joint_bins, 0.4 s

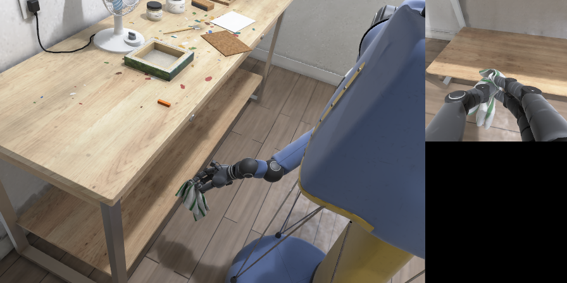R joints -3 33 -61 112 42 -48 112, 526 -86 457, 71 9 -70, 12 -99 -1, 0, tips 0 -11 176, 15 5 179, -15 6 179. Torso joints 625. Camera 192 822 1603, 23 -70 -68, -90 -42 12

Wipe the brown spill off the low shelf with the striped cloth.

119 139 122 143 136 136 117 0 128 128 128 128 128 128 128 128 128 129
